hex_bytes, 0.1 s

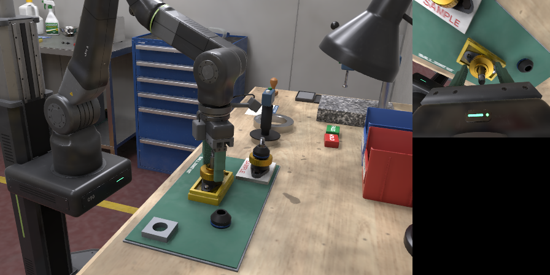R 25 395 773, 0 100 0, 32 0 -95, 65. Camera 457, 1 38 92, 100 -3 0

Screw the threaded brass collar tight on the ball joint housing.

800800800800800800C64
